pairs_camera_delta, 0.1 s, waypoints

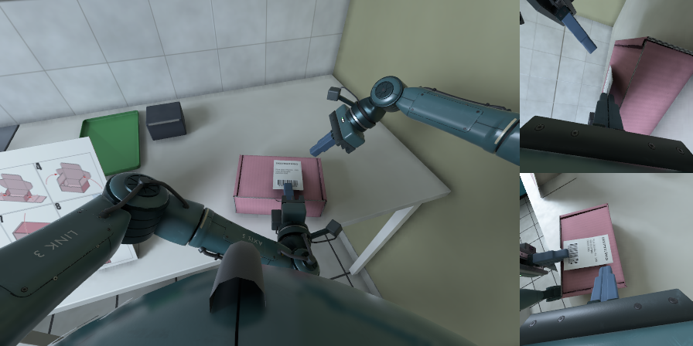R 146 -58 630, -60 50 62, 4 -76 65, 0. L 70 40 601, 0 -66 75, 1 75 66, 0. Base. Head -4 49. Camera 1397, 0 -65 -76

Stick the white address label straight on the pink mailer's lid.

R: position x=-60 y=+19 z=+30 rotation rx=+0.1 ry=+0.5 rz=+0.5 | L: position x=+0 y=-1 z=+0 rotation rx=-0.3 ry=-0.5 rz=-0.4 | base forward=+0 left=+0 turn_left=+0.0 | head pan=+0.0 tilt=-0.1
